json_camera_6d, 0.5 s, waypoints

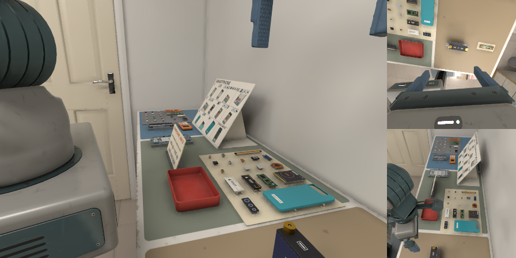R 112 -97 199, -1 96 29, 49 26 -83, 110. Base. Camera 323, 1 -96 -29
{"arm": {"position": [0.112, -0.097, 0.199], "rotation": [0.873, -0.132, 0.471, 0.488, 0.258, -0.834], "gripper": 0.110}, "base": [0.000, 0.000, 0.000]}

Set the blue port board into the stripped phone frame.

{"arm": {"position": [0.151, -0.162, 0.366], "rotation": [0.930, -0.100, 0.354, 0.368, 0.265, -0.891], "gripper": 0.110}, "base": [0.000, 0.000, 0.000]}
